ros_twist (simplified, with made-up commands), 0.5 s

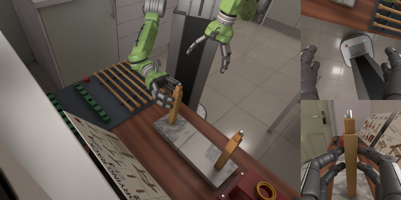R 499 25 147, 62 78 -6, 78 -62 0, 21, tips 19 -19 146, 18 18 146, -18 18 147, -18 -19 146. L 300 95 214, 7 -12 -99, -30 -95 10, 126, tips 18 74 147, 18 -74 147, -18 -74 147, -18 74 147. Base. Camera 999 81 652, -67 -19 -72, -33 94 5

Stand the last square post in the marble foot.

right_twist: {linear: {x: -0.021, y: -0.024, z: 0.007}, angular: {x: -0.03, y: 0.00, z: 0.01}}
right_gripper: {position: 0.028}
right_thumb: {thumb_x: 0.000, thumb_y: -0.009, thumb_z: -0.001}
right_index: {index_x: 0.000, index_y: 0.009, index_z: 0.000}
right_middle: {middle_x: 0.000, middle_y: 0.008, middle_z: -0.001}
right_ring: {ring_x: 0.000, ring_y: -0.009, ring_z: 0.000}
left_twist: {linear: {x: 0.000, y: 0.000, z: 0.000}, angular: {x: 0.00, y: 0.00, z: 0.00}}
left_gripper: {position: 0.126}
left_thumb: {thumb_x: 0.000, thumb_y: 0.000, thumb_z: 0.000}
left_index: {index_x: 0.000, index_y: 0.000, index_z: 0.000}
left_middle: {middle_x: 0.000, middle_y: 0.000, middle_z: 0.000}
left_ring: {ring_x: 0.000, ring_y: 0.000, ring_z: 0.000}
cmd_vel: {linear: {x: 0.000, y: 0.000}, angular: {z: 0.000}}
